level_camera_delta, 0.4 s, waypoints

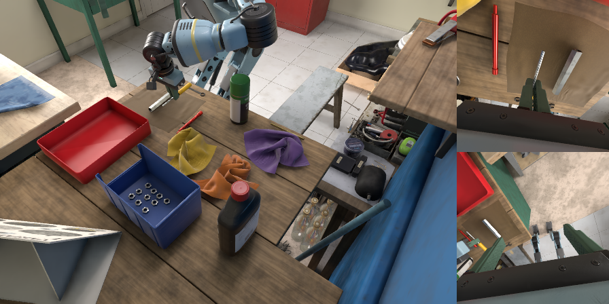R -451 457 1064, 0 100 0, -60 0 80, 110. L -198 681 866, 10 98 17, -82 -1 57, 4. Base. Camera 750, -1 75 66, 100 1 0

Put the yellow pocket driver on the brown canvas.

R500500500 L419504544500500500496 B500500500
